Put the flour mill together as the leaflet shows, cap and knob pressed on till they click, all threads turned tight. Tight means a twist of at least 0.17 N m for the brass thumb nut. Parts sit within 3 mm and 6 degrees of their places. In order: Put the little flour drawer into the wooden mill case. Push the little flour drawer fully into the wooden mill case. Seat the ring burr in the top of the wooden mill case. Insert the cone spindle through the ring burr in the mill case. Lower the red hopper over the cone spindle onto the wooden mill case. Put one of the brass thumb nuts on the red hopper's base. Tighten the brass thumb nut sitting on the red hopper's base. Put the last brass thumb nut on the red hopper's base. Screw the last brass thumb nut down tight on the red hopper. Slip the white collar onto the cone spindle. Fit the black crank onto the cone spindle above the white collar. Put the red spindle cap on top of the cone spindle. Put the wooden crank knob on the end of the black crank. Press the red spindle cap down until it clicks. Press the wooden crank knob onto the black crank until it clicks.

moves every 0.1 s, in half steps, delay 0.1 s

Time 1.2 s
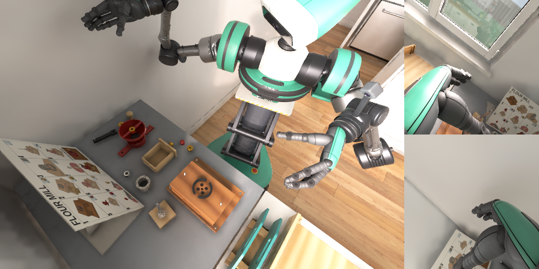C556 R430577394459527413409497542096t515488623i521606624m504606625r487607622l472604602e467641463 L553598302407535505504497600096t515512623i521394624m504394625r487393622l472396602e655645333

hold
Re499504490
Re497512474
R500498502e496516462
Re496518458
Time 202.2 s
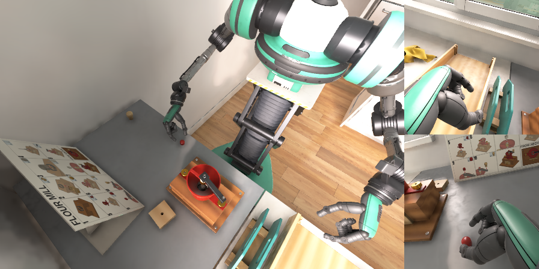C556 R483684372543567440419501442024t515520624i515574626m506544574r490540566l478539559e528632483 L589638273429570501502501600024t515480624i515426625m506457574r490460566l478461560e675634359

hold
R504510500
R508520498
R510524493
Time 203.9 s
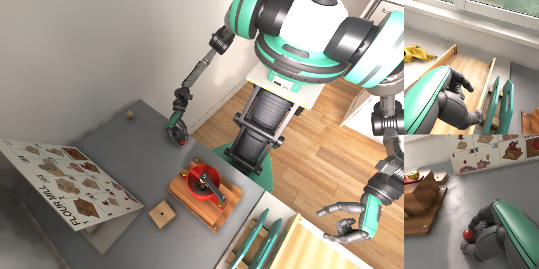C556 R485692370543567440419501442015t516525624i515566626m506544574r490540566l478539559e529635480 L589638273429570501502501600024t515480624i515426625m506457574r490460566l478461560e675634359

Rt499504500i500493500
Rt499504500i500493500
Rt500501500i500497499
Rt501507498i502492497m500500499r500500499l500500499
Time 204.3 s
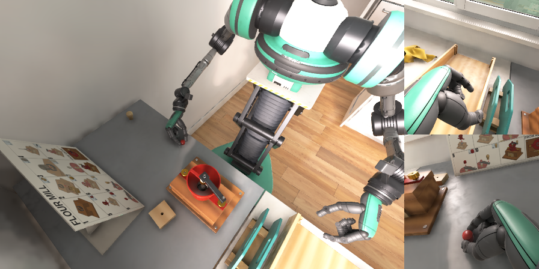C556 R485692370543567440419501442010t515528625i515561627m506544574r490540566l478539559e529635480 L589638273429570501502501600024t515480624i515426625m506457574r490460566l478461560e675634359

Rt501514496i502486495m500500497r500500497l500500497
Rt502518494i503483493l501500497
R500496500m500500497r500500497
R500482500t502518495i503483494m500500497r500500497l501501498
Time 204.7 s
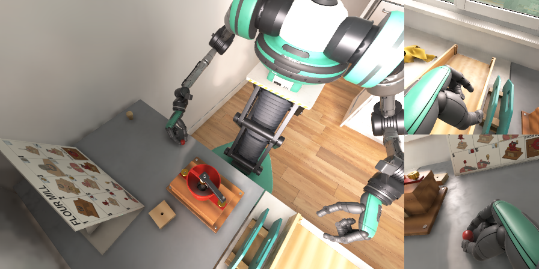C556 R485692370543567440419501442008t515529624i516559625m506544571r490540563l479540557e529635480 L589638273429570501502501600024t515480624i515426625m506457574r490460566l478461560e675634359

R502464498m500500497l501501498
R505446484m500500497r500500497l500500498
R512434465m500500497l500500498
R519428445i503482493m500500497r500501497l500500498
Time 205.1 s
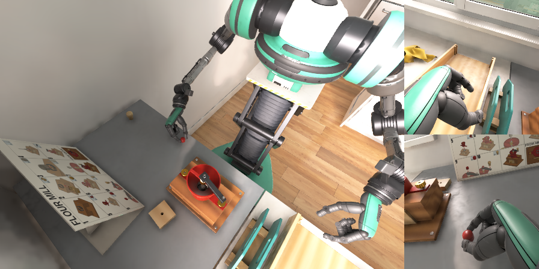C556 R486683368543567440419501442008t515529624i516560626m506544568r490540560l479540554e529634481 L589638273429570501502501600024t515480624i515426625m506457574r490460566l478461560e675634359

R524426433
R526424428m500500497r500501498l500501498
R526424426
R526424426
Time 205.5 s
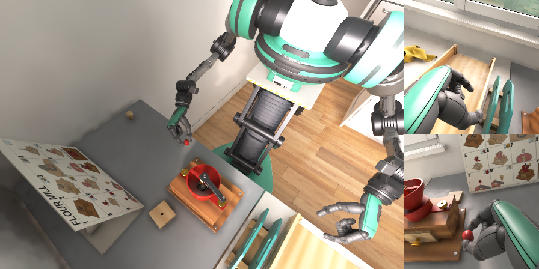C556 R491667354543567440418501442008t515529624i516560626m506544564r490541557l478541552e530639473 L589638273429570501502501600024t515480624i515426625m506457574r490460566l478461560e675634359

R526426428m500501499r500501499l500501499
R526426428
R526426426e489524412
R526428424r499502499
